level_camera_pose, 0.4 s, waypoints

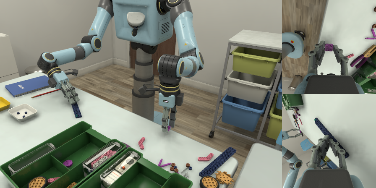R -294 485 854, 60 64 -48, -51 77 39, 0. L 97 467 645, 1 100 -1, -39 -1 -92, 26. Camera 503, 0 46 89, 100 -1 0
R427621464560564452449577539000 L524617411501600499461499408026

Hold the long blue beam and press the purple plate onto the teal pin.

R427623464560565452449576540000 L524613411501600499461500408000
